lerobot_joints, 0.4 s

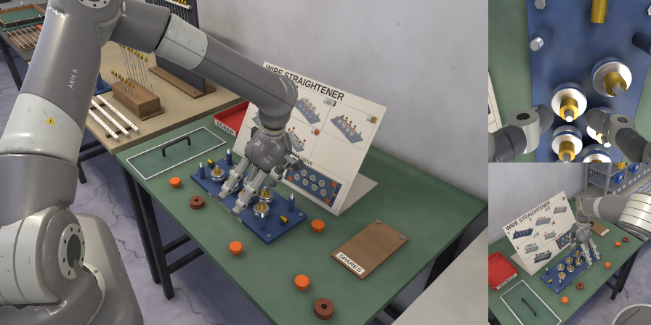R joints -63 55 -56 104 46 69 127, 561 239 73, -2 14 -99, -98 -18 0, 30, tips 0 -28 175, 30 123 158, 0 26 178, -30 120 161. Torso joints 767. Base. Camera 161 -420 725, 37 71 -60, 88 -48 -4
{"j1.pos": -62.8, "j2.pos": 55.1, "j3.pos": -56.3, "j4.pos": 103.6, "j5.pos": 45.9, "j6.pos": 69.1, "j7.pos": 127.2, "grip.pos": 20, "thumb_x.pos": 0.0, "thumb_y.pos": -27.8, "thumb_z.pos": 175.4, "index_x.pos": 30.3, "index_y.pos": 123.4, "index_z.pos": 158.2, "middle_x.pos": 0.0, "middle_y.pos": 25.8, "middle_z.pos": 177.6, "ring_x.pos": -30.3, "ring_y.pos": 120.0, "ring_z.pos": 161.2, "t1.pos": 767.3, "forward.pos": 0.0, "left.pos": 0.0, "turn_left.pos": 0.0}

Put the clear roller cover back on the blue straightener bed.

{"j1.pos": -64.1, "j2.pos": 52.1, "j3.pos": -58.6, "j4.pos": 103.5, "j5.pos": 41.7, "j6.pos": 71.6, "j7.pos": 128.6, "grip.pos": 20, "thumb_x.pos": 0.0, "thumb_y.pos": -27.6, "thumb_z.pos": 175.3, "index_x.pos": 30.3, "index_y.pos": 124.3, "index_z.pos": 157.5, "middle_x.pos": 0.0, "middle_y.pos": 26.6, "middle_z.pos": 177.5, "ring_x.pos": -30.3, "ring_y.pos": 124.9, "ring_z.pos": 156.5, "t1.pos": 767.3, "forward.pos": 0.0, "left.pos": 0.1, "turn_left.pos": 0.0}
